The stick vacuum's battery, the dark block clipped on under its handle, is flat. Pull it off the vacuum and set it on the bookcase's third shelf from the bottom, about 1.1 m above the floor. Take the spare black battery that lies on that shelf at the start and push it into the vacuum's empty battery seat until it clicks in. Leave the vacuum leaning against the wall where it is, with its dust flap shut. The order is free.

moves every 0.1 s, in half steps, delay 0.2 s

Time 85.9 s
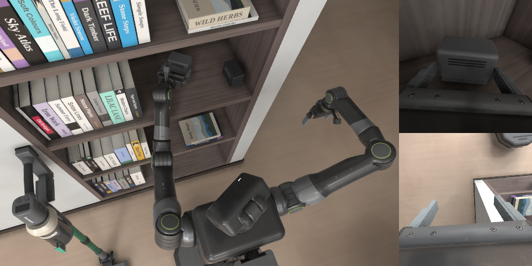C565 R651806414500600500405500469110e671739343 L486788472527532591596500472110e472808358

L501488450499506499500
L532490434490518495500
L565496425482532492500
L586496428481542493500
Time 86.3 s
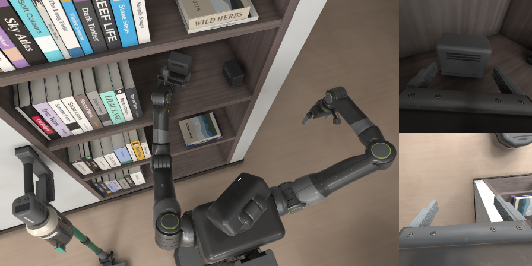C565 R651806413500600500405500469110e671739343 L488787463533534588594498466110e470813356

L595498436482548495500
L599496454488552495500
L600494474495554494500
L598492501506552495500
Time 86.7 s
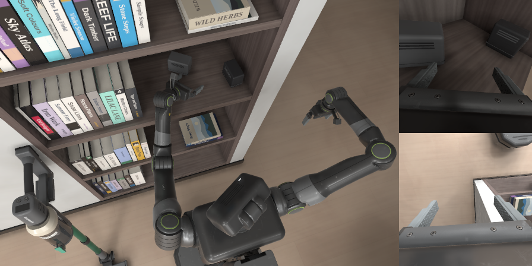C565 R651806413500600500405500469110e671739343 L508787450561543567577488437110e473811357

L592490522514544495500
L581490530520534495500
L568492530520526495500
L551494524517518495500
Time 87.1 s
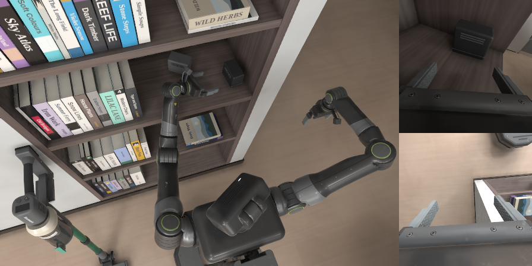C565 R651806414500600500405500469110e671738343 L528786453581536546552493415110e480800363

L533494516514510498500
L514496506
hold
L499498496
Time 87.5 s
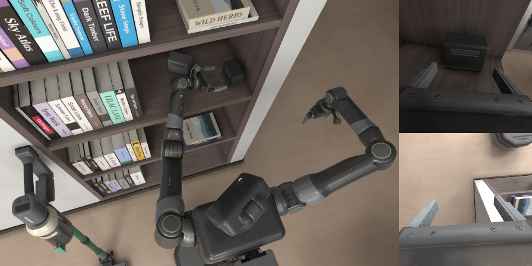C565 R651806414500600500405500469110e671739343 L537785457586530541543500410110e483793365

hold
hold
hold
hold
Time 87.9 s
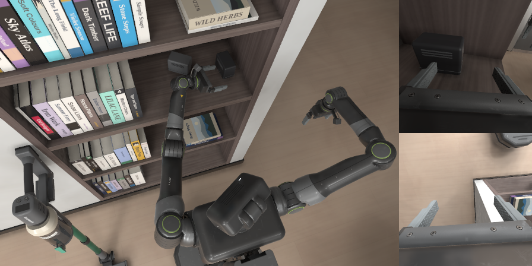C565 R651806414500600500405500469110e671739343 L537785458586530541543500410110e483793365

R472494493508500506480 L488488484510504499500
R441490497515498514500 L475476469523506501500
R414488500519496518500e521564505 L463468456531506502500
R391484501524496521500e520590517 L456464445538506503500
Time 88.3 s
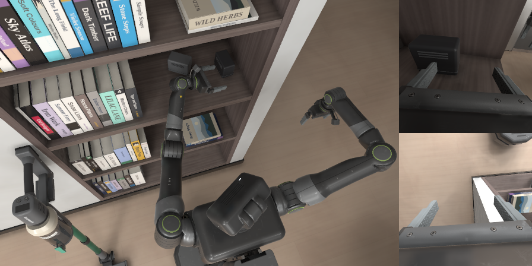C565 R645805414495600505405497469110e674744343 L534783455587527542541508409110e481797364

R376478506529494523500 L454462440542504502500
R372474510530494524500 L455462438542502502500
R369472510530494527500 L459468445537500502500
R368470509528494528500 L468472453531500502500
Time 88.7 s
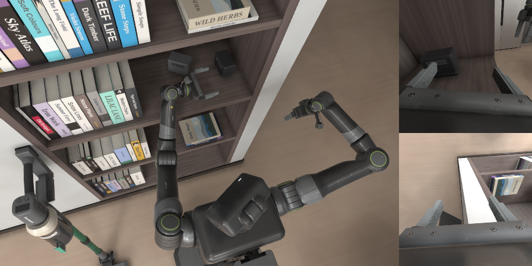C565 R619801417479595525407489464090e676765349 L524775443587515546539535415110e475810358

R368464506528494528500 L474478462524500503500
R369460505530494527500 L482484471517498501500
R370456502531492529500 L490490482508500500500
R371452500531492531500 L496496493503500500500
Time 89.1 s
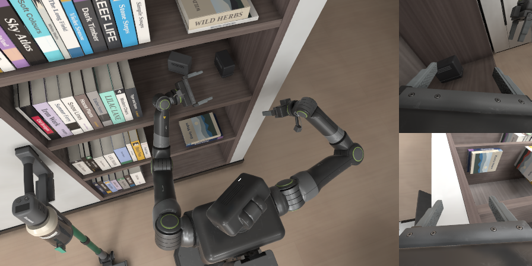C565 R586792420457578545413479455090e665788366 L518770435587507550539552424110e470816354

R374446501531494531500
R378440502534494531500
R385438515537498529500
R393440534538506525500
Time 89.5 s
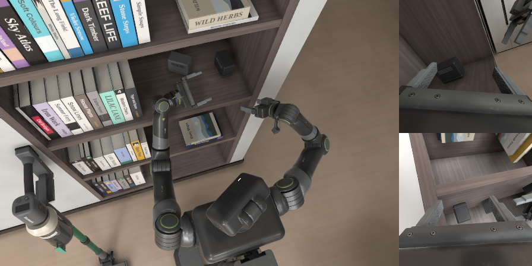C565 R562782422441556558420473446090e639807383 L518770435587507550539552424110e470817354

R416456559536518513500
R445478582530528500500
R475506595520534487500
R496526598512538478500
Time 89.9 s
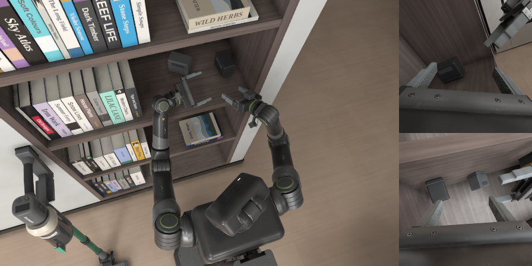C565 R543772435445533576417479449090e601821388 L518770435587507550539552424110e470817354

R510536585503536476500
R515536567500530479500
R516530550499524484500
R514524533498518489500
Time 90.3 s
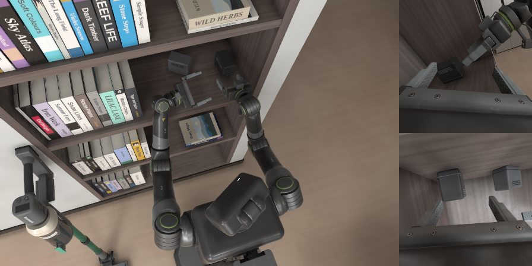C565 R544779454471537588405495471090e583824385 L518770435587507550539552424110e470817354

R509514516499510493500
R504504504
hold
hold
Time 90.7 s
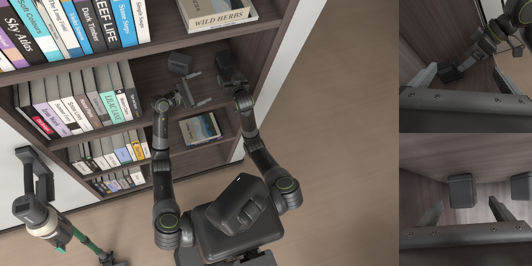C565 R546782459480539590402500479090e580825384 L518770435587507550539552424110e470817354

hold
hold
hold
R502496496 L501498499
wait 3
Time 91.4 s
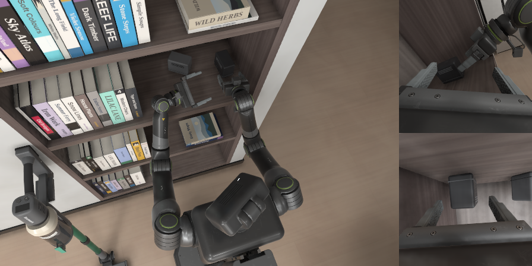C565 R546782459480539590402500479090e581825384 L518770435587507549539552424110e471816354

R495504515496500498500
R492510536489498497500
R492514548486498496500
R490514552487498498500
R489510550490498498500
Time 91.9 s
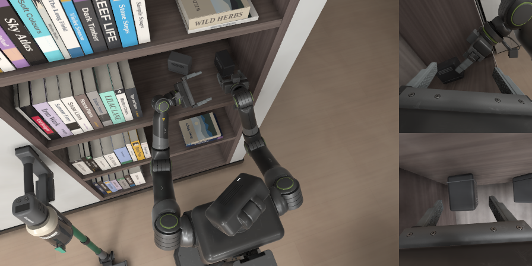C565 R545784464480544588402500478090e582820387 L518770435587507550539552424110e471816354

R489506548492498497500
R489504539
R491502529497500500500
R495500512
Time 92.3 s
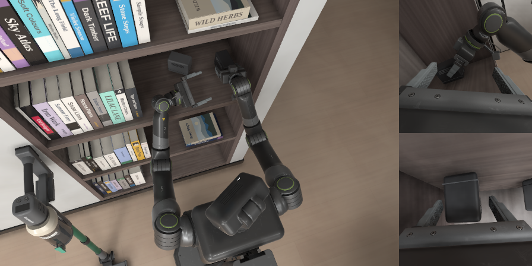C565 R543787476480551584403500477090e581813392 L518770435587507550539552424110e471816354

R499498501
hold
hold
hold
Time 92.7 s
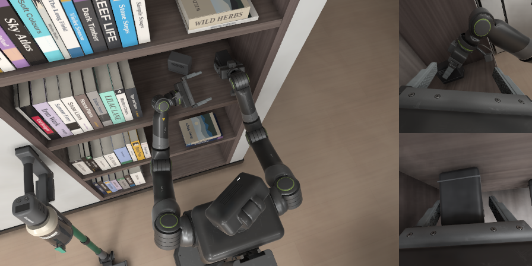C565 R542787479480552583403500477090e581812392 L518770435587507549539552424110e471816354

hold
R499498496
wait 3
R499498496500500500460
R497498497500500500460
R497496497500500500460
hold
R500498497500500500472
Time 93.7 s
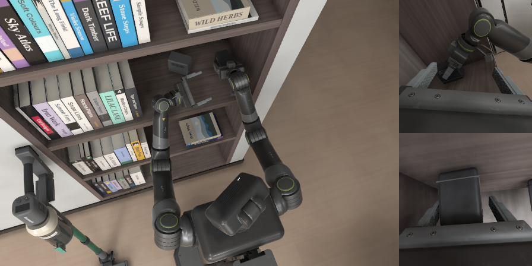C565 R542787479480552583403500477076e581812392 L518770435587507549539552424110e471816354

hold
hold
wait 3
R497480494503498500500
R492464488506498500500
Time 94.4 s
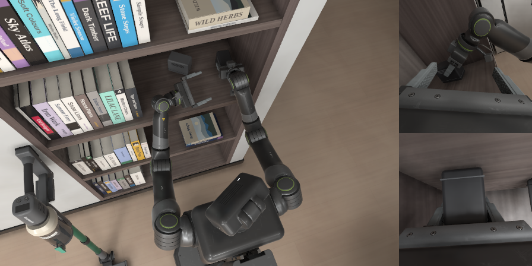C565 R542787479480552583403500477062e581812392 L518770435587507550539552424110e471816354

R489450470517494501500
R486450448528492501500
R491456433534490502500
R493460423538488501500
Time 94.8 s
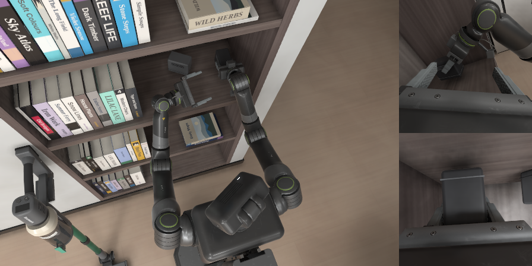C565 R540779474477542588404503473062e579814391 L518770435587507549539552424110e471816354

R497464419540488499500
R496468418538488498500
R494472422534490499500
R492474426531492499500
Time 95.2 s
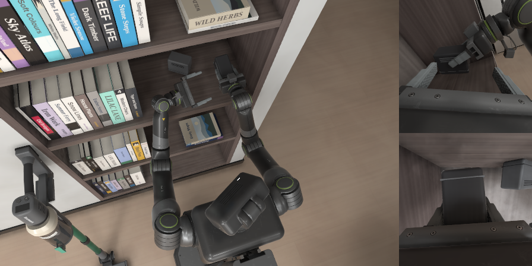C565 R538772457469517593407512466062e578827381 L518770435587507549539552424110e471816354

R484478434524494500500
R479482444517498501500
R474488459510500502500
R473492476
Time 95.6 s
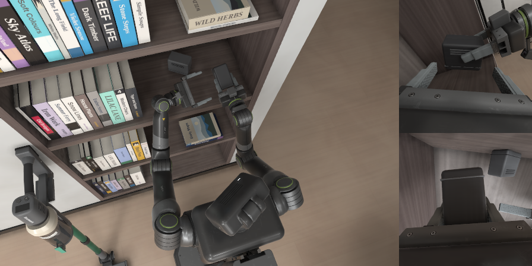C565 R535768443465501594408519465062e569835370 L518770435587507549539552424110e471816354

R484494488
hold
R502496496
hold
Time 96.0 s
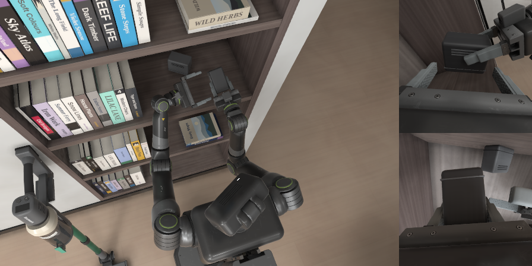C565 R531767440465500594408519466062e562835366 L518770435587506549539552424110e471816354

L502498496
R500496497503500500500 L511498501
R500496497 L522500507500502500500
L528500510
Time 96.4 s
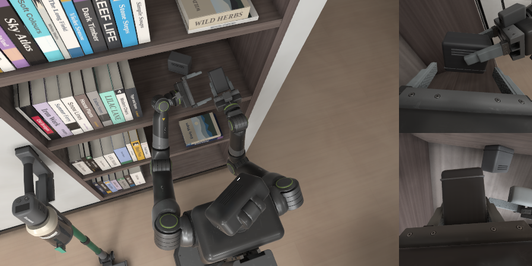C565 R531767440465499594408519466062e562836365 L519770435587506550539552424110e471816354

L526500508
L524498508
L521498508
L513498502
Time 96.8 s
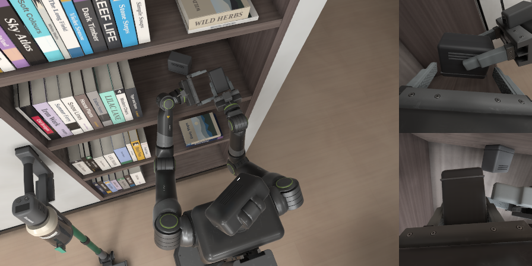C565 R532767440465499594408519466062e562836365 L525770438587507549539552424110e476815356

hold
L500498497
hold
L500498497500500500482
hold
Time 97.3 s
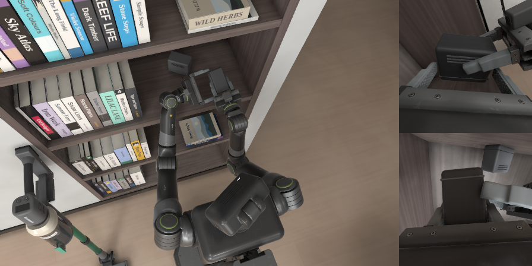C565 R532767440465499594408519466062e562836365 L526771439587507549539552424110e477814356

L501498499
hold
hold
hold
hold
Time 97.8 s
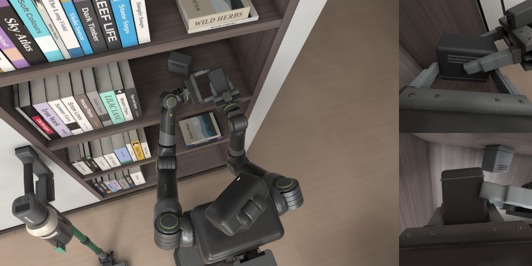C565 R532767440465499594408519466062e562836365 L526771439587507549539552424104e477814356

hold
hold
hold
L502498493
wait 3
R499498499500500500520 L502498496
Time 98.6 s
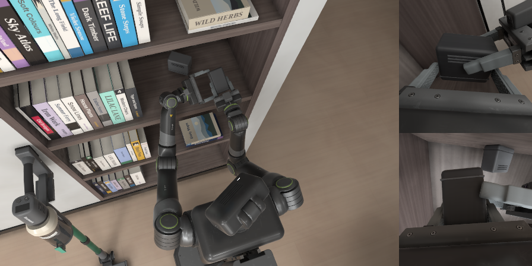C565 R532767440465499594408519466062e562836365 L526771439587507549539552424104e477814356

hold
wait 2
L502494496501500499500
hold
hold
